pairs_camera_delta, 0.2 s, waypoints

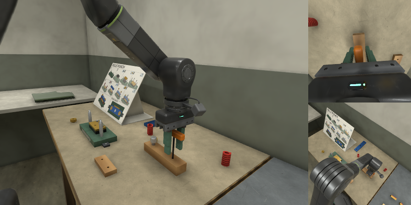R 58 135 529, -2 96 27, -81 15 -57, 36. Base. Camera 342, 2 -96 -28

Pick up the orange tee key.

position x=+0 y=+0 z=+0 rotation rx=+0.0 ry=+0.4 rz=+0.1 grip=-36 | base forward=+0 left=+0 turn_left=+0.0
